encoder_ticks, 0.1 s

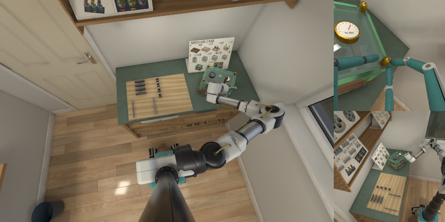R joints 84 73 -119 110 29 -92 -143, 498 -644 193, 17 -79 -58, -96 -26 8, 21, tips 0 -31 197, 8 6 200, -8 5 198. Torso joints 503. Base. Camera 30 -21 1162, 36 -5 -93, -17 -99 -1
2998,2884,697,3299,2380,1003,417,21,0,-31,197,8,6,200,-8,5,198,503,0,0,2048

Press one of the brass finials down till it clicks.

3002,2889,699,3317,2381,988,418,21,0,-31,197,8,6,200,-8,5,198,503,0,0,2048
